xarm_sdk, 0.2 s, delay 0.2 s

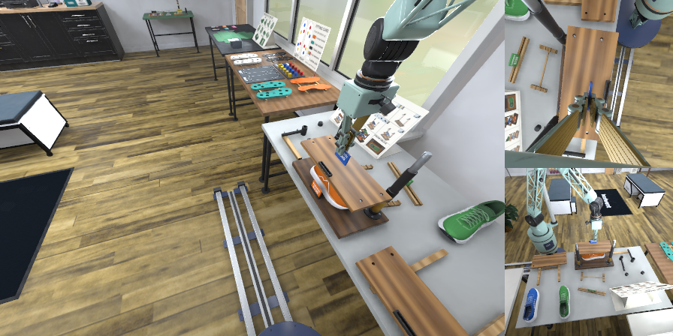R 649 306 271, 3 -2 -100, -82 58 -4, 4. Base. Head 37 48. Camera 43 258 731, 53 41 -74, 61 -80 0
arm.set_servo_cartesian([649.4, 305.5, 271.4, -177.8, 0.2, -125.2])
arm.set_gripper_position(21)
base.move(0.0, 0.0, 0.0)
head.move(37.3, 47.9)

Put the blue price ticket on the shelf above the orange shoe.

arm.set_servo_cartesian([607.1, 333.8, 257.9, -179.0, 0.0, -125.1])
arm.set_gripper_position(0)
base.move(0.0, 0.1, 0.0)
head.move(37.2, 47.9)
